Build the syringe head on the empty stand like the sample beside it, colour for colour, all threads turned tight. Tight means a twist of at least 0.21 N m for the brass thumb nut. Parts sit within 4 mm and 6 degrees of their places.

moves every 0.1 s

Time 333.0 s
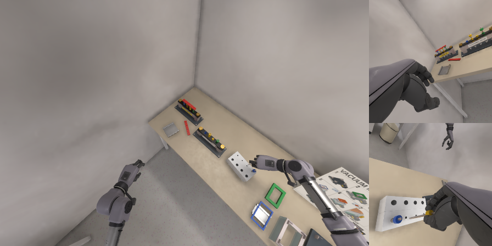C562 R612697287503595530401500510011t515533624i521557625m505560625r488543555l472539551e629619199 L439690278509594533476534409038t515480625i523427625m505427625r489460566l473463559e434640161 E500562

R493472507500497500500
R489459511500496500500
R483451516500495500500
R478454519500494500500
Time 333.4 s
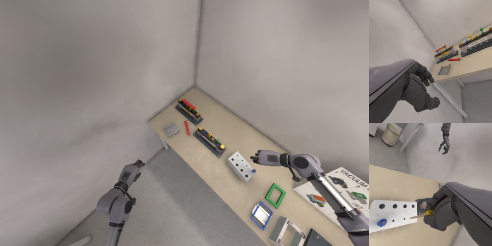C562 R607681292502595530400501505011t515533624i521557625m505560625r488543555l472539551e635609202 L439690278509594533476534409038t515480625i523427625m505427625r489460566l473463559e434640161 E500562

R472458523500492501500
R467463528501491501500
R464470531501490500500
R462478533500490500500
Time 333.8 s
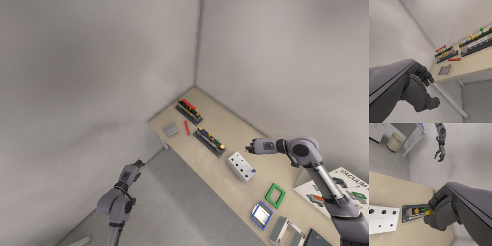C562 R594665303498595531400500492011t515533624i521557625m505560625r488543555l472539551e628620213 L439690278509594533476534409038t515480625i523427625m505427625r489460566l473463559e434640161 E500562

R460486535500489500500
R459494537500488500500
R459504536500488500500t504520493i499489496m500489495l500501499
R458513536500489500500
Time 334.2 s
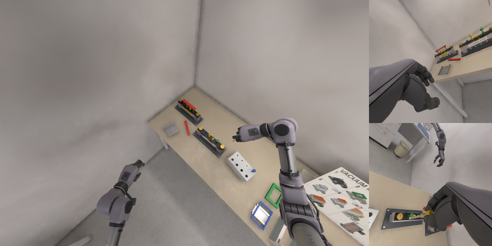C562 R577662318492595530403499476011t515533624i521557625m505560625r488543555l472540551e601638236 L439690278508594533476534409038t515480625i523427625m505427625r489460566l473463559e434640161 E500562

R461523532500490499500
R464531530500490499500
R471539525500492499500
R477547519500494499500
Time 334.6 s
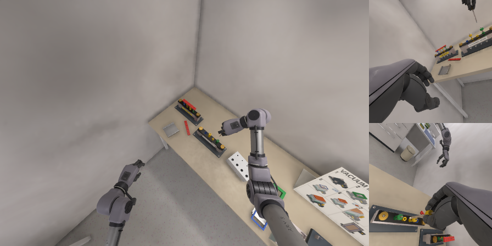C562 R562674330488595529407500463011t516533624i521557626m505560625r488543555l472540550e577640251 L439690278508594533476534409038t515480625i523427625m505427625r489460566l473463559e434640161 E500562

R483545513500495499500
R489536509501497500500
R495522506501499500500
Rt501520493m500491496
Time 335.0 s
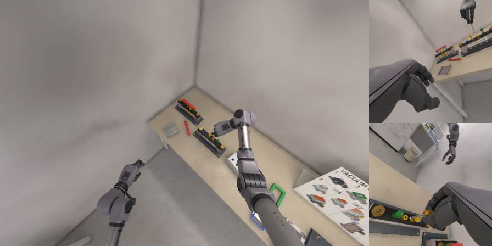C562 R557689334487595528409500458011t516533624i521557626m505560625r488543555l472540550e570639256 L439690278509594533476534409038t515480625i523427625m505427625r489460566l473463559e434640161 E500562

R500503500
hold
hold
R501501500499500499500
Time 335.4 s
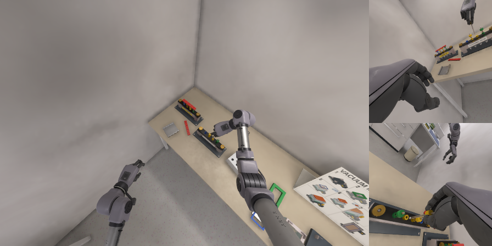C562 R556690334487595528409500458011t516533624i521557626m505560625r488543555l472540550e570639256 L439690278509594533476534409038t515480625i523427625m505427625r489460566l473463559e434640161 E500562

R501502500497500498500
R500503500497500498500
R500505499497500498500
R500507499
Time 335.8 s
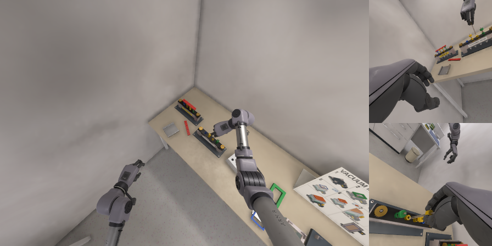C562 R557691334489596524409501458011t516533624i521557626m505560625r488543555l472540550e568638258 L439690278509594533476534409038t515480625i523427625m505427625r489460566l473463559e434640161 E500562

R500510499499500499500
R500515500
R501519500
R501522500
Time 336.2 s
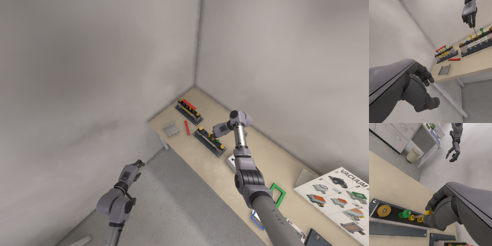C562 R557697334490597523409501458011t516533624i521557626m505560625r488543555l472540550e568637259 L439690278509594533476534409038t515480625i523427625m505427625r489460566l473463559e434640161 E500562

R500523500
R500523500
R500521500500500500500
R500516500
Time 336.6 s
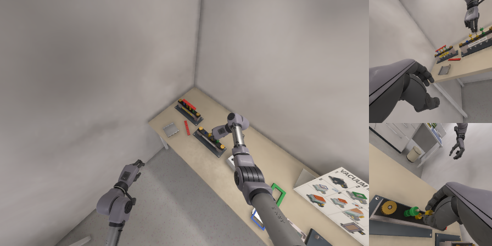C562 R557706334490597523409501458011t516533624i521557626m505560625r488543555l472540550e567634262 L439690278509594533476534409038t515480625i523427625m505427625r489460566l473463559e434640161 E500562

R500511500
R501505500
R501502500
hold
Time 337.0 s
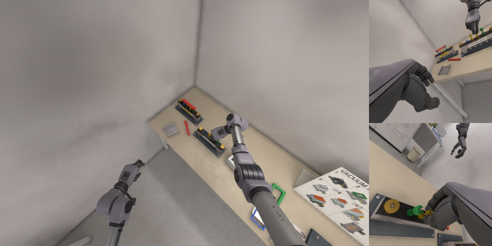C562 R557710334490597523409501458011t516533624i521557626m505560625r488543555l472540550e567633264 L439690278509594533476534409038t515480625i523427625m505427625r489460566l473463559e434640161 E500562

hold
Rt500515495i499492497m500492496
Rt500505499i500497499m500497499
Rt500499500i500501500m500501500
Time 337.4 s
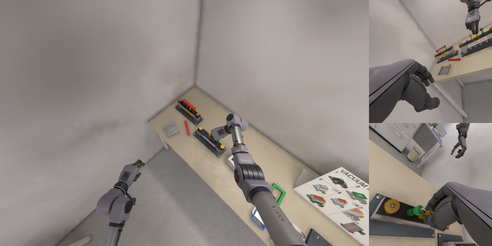C562 R557709334490597523409501458012t515532624i521558626m505561625r488543555l472540550e567633264 L439690278509594533476534409038t515480625i523427625m505427625r489460566l473463559e434640161 E500562

hold
Rt501500500i500501500
Rt500499500m500500499
Rt500497500i500503500m500502500
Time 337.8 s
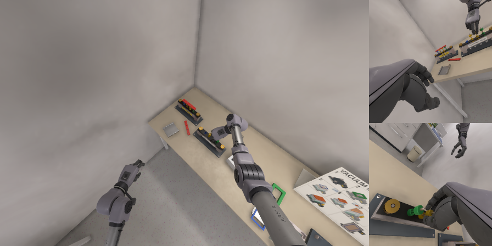C562 R557710334490597523409501458016t515530624i522560626m505563625r488543555l472540550e567633264 L439690278509594533476534409038t515480625i523427625m505427625r489460566l473463559e434640161 E500562

Rt500494500i501509500m500507500r500499503l500499503
Rt500494500i501511499m500509500r500499505l501498505
Rt500497500i501507500m500505500r500499506l501497506
Ri500502500m500501500r500499506l500499505
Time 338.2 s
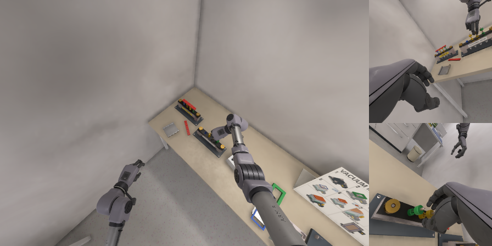C562 R557710334490597523409501458030t515525624i523570625m505570625r488541561l473537556e567633264 L439690278509594533476534409038t515480625i523427625m505427625r489460566l473463559e434640161 E500562

Rr500499505l500500504
Rm500499500r500499504
hold
hold
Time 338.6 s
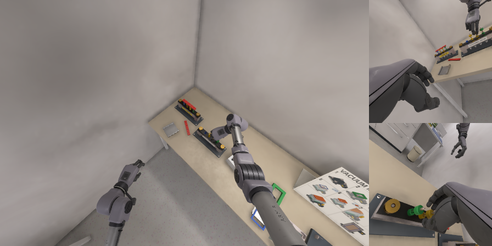C562 R557710334490597523409501458029t515525624i522569626m505569625r489540566l473538559e567633264 L439690278509594533476534409038t515480625i523427625m505427625r489460566l473463559e434640161 E500562

R500496500
R500492499
R505485496500501500500
R511478491500503500500t500498500i500502500m500501500
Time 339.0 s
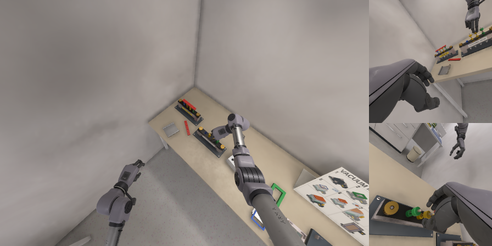C562 R558705333490597524409501459029t515525624i522569626m505569625r489540566l473538559e567635261 L439690278509594533476534409038t515480625i523427625m505427625r489460566l473463559e434640161 E500562

R521475481500505500500t500497500m500502500
R530478472501507501500
R537483464501509501500t500499500
R541488461501510501500
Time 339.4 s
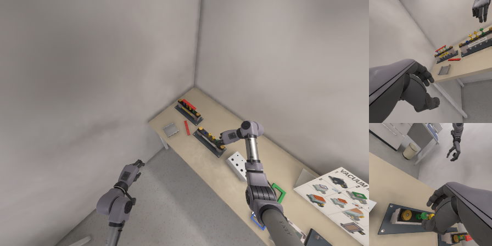C562 R571696321493596526405501469034t515522624i523571626m505571625r489540566l473538559e579644245 L439690278509594533476534409038t515480625i523427625m505427625r489460566l473463559e434640161 E500562

R542492460501510501500
R542495461501510501500
R542498461501510501500
R542500461501510501500
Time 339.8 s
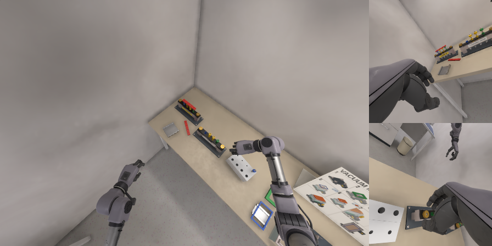C562 R588694305496596528401501483034t515522624i523571626m505571625r489540566l473538559e600643222 L439690278509594533476534409038t515480625i523427625m505427625r489460566l473463559e434640161 E500562

R542501460501510500500
R541503461501510500500
R542506461501510501500
R541509462501510501500
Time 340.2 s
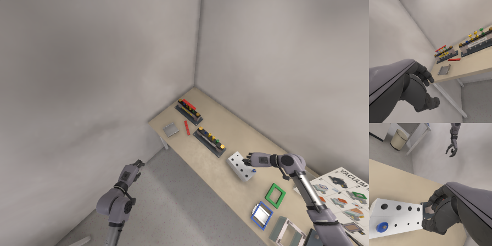C562 R606696289500595530400501498034t515522624i523571626m505571625r489540566l473538559e622627203 L439690278509594533476534409038t515480625i523427625m505427625r489460566l473463559e434640161 E500562

R538513465501510501500
R533515469501508500500
R525514476501506500500
R516511485501504500500
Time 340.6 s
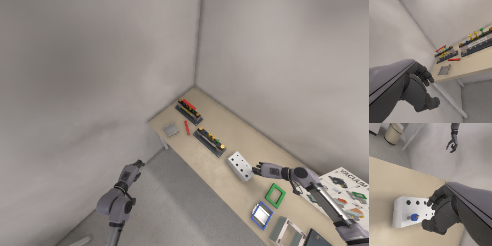C562 R618702277503595531400500509034t515522624i523571626m505571625r489540566l473538559e632612196 L439690278509594533476534409038t515480625i523427625m505427625r489460566l473463559e434640161 E500562

R508506493
hold
R500500500
hold
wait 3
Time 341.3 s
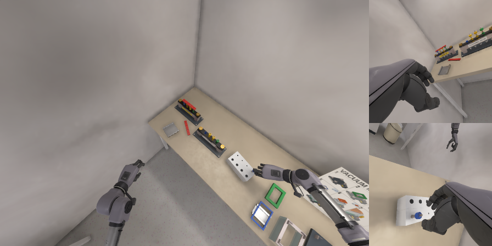C562 R620703276503595531400500510034t515522624i523571626m505571625r489540566l473538559e633611195 L439690278509594533476534409038t515480625i523427625m505427625r489460566l473463559e434640161 E500562

R499500500
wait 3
R499504501t500502500i500498500m500499500
R498509502t500507499i500496499m500497499r500500499l500500499
R497518503t500501500i500499500m500499500r500500501l500500501
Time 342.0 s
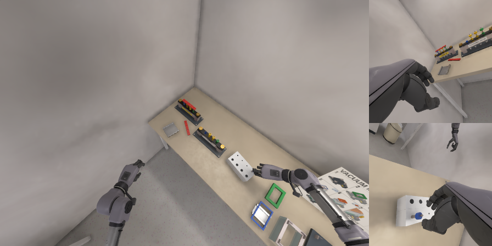C562 R619704276503595531400500510030t515525624i522569625m505570625r489540566l473538559e631614195 L439690278509594533476534409038t515480625i523427625m505427625r489460566l473463559e434640161 E500562

R498524504r500500501
R499525505
R500521504
R500515502r500500499
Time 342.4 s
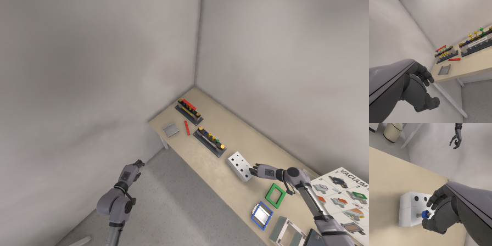C562 R619714278503595531400500510031t515524624i522569626m505570625r489540567l473538560e623626198 L439690278509594533476534409038t515480625i523427625m505427625r489460566l473463559e434640161 E500562

R499509501
hold
R501501500
hold
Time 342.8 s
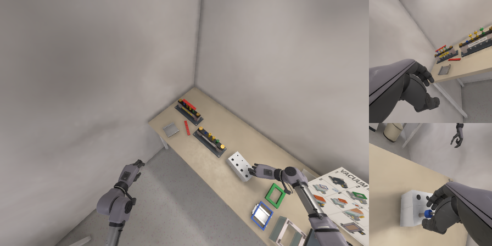C562 R618716278503595531400500510031t515524624i522569626m505570625r489540566l473538560e621628199 L439690278509594533476534409038t515480625i523427625m505427625r489460566l473463559e434640161 E500562

Rt500503500i500496500m500497500
Rt500505500i499494500m500495500
Rm500495500
Rt500504500i499494500m500495500
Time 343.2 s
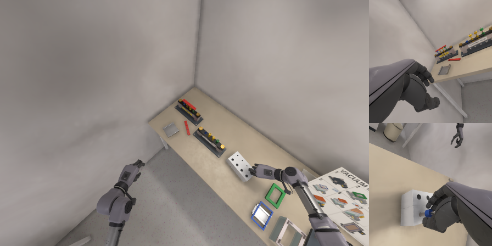C562 R618716278503595531400500510022t515528624i522564626m505565625r489540566l473538560e621628199 L439690278509594533476534409038t515480625i523427625m505427625r489460566l473463559e434640161 E500562

Rt500504500i499494500m500495500
Rt500504500i499494500m500495500
Rt500504500m500495500
Rt500501500m500499500
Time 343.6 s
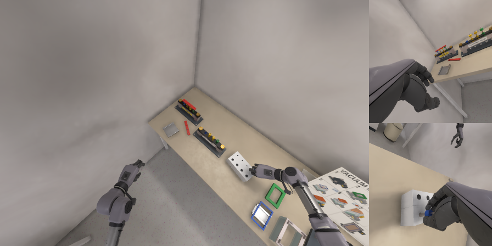C562 R618716278503595531400500510015t515530625i522560626m505561626r489540566l473538560e621628199 L439690278509594533476534409038t515480625i523427625m505427625r489460566l473463559e434640161 E500562

R500500500t501509497i500494498m500497498r500500499l500500499
Rt502517494i499490496m500493496r500500497l500500497
Rt502522492i499488495m500490495
Rr500500497l500500497
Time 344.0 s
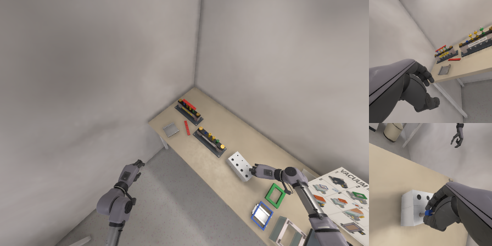C562 R618716278503595531400500510012t515532624i521558626m505560625r489540563l473538557e621628199 L439690278509594533476534409038t515480625i523427625m505427625r489460566l473463559e434640161 E500562

R500499500t502521493i499488496r500500497l500500498
R500496500l500500498
R500489500r500500497l500500498
R500480500
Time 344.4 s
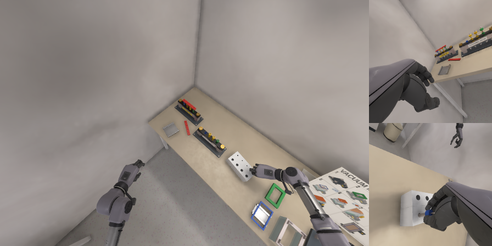C562 R618714278503595531400500510012t515532624i521558626m505560625r489540560l473538555e623626198 L439690278509594533476534409038t515480625i523427625m505427625r489460566l473463559e434640161 E500562

R501471500r500501497l500501498
R501464500
R500466500
R500475501t503521493r500501499l500501498
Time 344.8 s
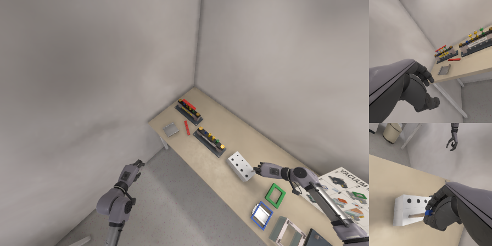C562 R619701278504595531400501510012t515532624i521558626m505560625r488541557l473539553e633612196 L439690278509594533476534409038t515480625i523427625m505427625r489460566l473463559e434640161 E500562

R499485501500500501500
hold
Rr500501499l500501499
hold
